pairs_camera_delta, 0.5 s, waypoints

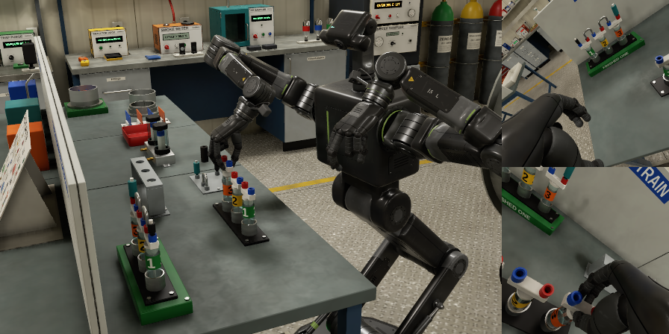R -69 -9 1578, 1 94 35, -95 12 -29, 13, tips 16 32 124, 24 59 126, 6 60 125, -10 43 56, -22 42 51. L 222 -13 1270, 3 93 36, 85 -21 48, 56, tips 15 -11 125, 24 -82 125, 7 -82 125, -10 -40 66, -21 -39 60. Base. Camera 706, -3 -93 -36

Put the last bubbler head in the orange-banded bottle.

R: position x=+1 y=+21 z=+8 rotation rx=+0.0 ry=+0.0 rz=+0.1 grip=-12 thumb thumb_x=+3 thumb_y=+21 thumb_z=-8 index index_x=-3 index_y=-13 index_z=-5 middle middle_x=-1 middle_y=-9 middle_z=-4 ring ring_x=+0 ring_y=+0 ring_z=+0 little little_x=+0 little_y=+0 little_z=+0 | L: position x=+0 y=+0 z=+0 grip=+1 thumb thumb_x=+0 thumb_y=+0 thumb_z=+0 index index_x=+0 index_y=-1 index_z=+0 middle middle_x=+0 middle_y=+0 middle_z=+0 ring ring_x=+0 ring_y=+0 ring_z=-1 little little_x=+0 little_y=+0 little_z=+0 | base forward=+0 left=+0 turn_left=+0.0
